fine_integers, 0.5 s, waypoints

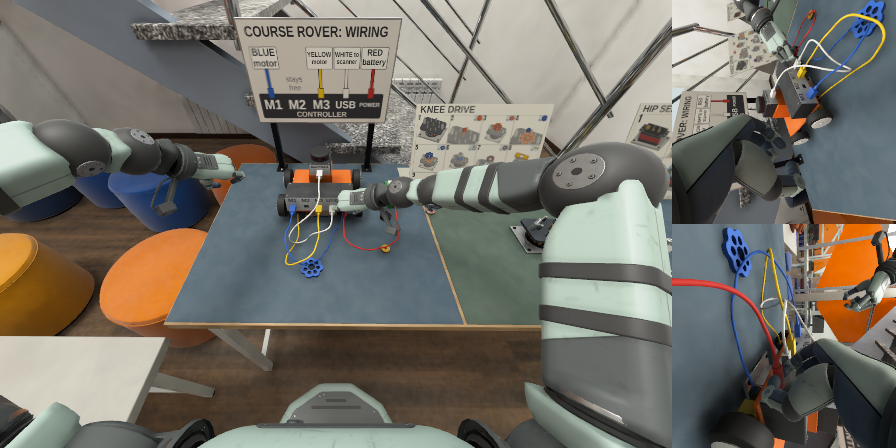R 599 -24 77, 57 16 -81, -8 99 14, 2, tips 22 29 90, 15 49 92, 6 38 53, -8 36 47. L 564 265 198, 48 23 -85, -43 90 0, 11, tips 14 -23 91, 14 -56 91, 6 -37 63, -8 -34 55. Base. Head 0 49. Camera 132 1 546, 66 0 -75, 0 -100 0
59897,-2367,7676,-412,25211,2102,158,2165,2910,9031,1511,4891,9244,577,3765,5274,-850,3591,4719,56422,26472,19751,-5656,25311,1635,1117,1387,-2259,9056,1437,-5596,9140,555,-3676,6270,-830,-3390,5550,0,0,0,-4,8500

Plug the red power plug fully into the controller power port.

59912,-2363,8067,-314,25219,1930,1303,1763,2004,9040,1411,5860,9131,577,3665,5674,-850,3491,5119,56452,26487,19731,-5659,25312,1634,1146,1397,-2177,9085,1451,-5644,9147,555,-3680,6284,-829,-3398,5550,-6,3,2,-4,8497
